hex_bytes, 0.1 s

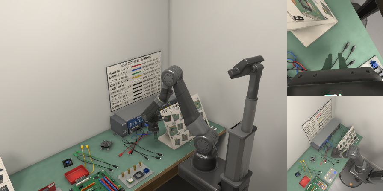R 46 1090 1500, 11 99 -6, 14 -8 -99, 20. Base. Camera 1189, -2 44 90, 100 4 0

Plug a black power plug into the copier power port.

8258768277DC7B3942D1F800800800
